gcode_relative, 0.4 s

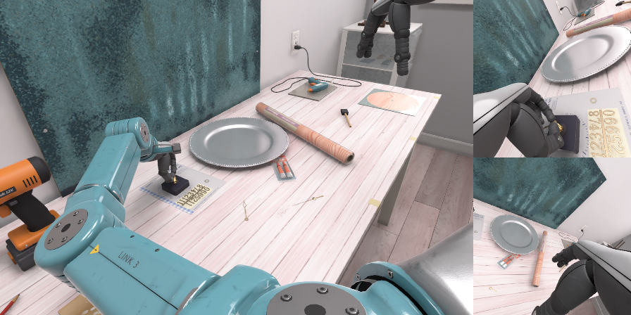R 543 -58 1102, 0 0 -100, 100 0 0, 96, tips 15 -12 123, 21 106 124, 4 106 125. L 721 353 785, 0 -17 -99, -99 15 -3, 0, tips 17 -37 106, 19 -54 107, 7 -44 70. Camera 57 296 1254, 83 -14 -54, -19 -98 -3

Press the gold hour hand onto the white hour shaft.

T2 G91 G1 X-1.0 Y0.8 Z-5.9
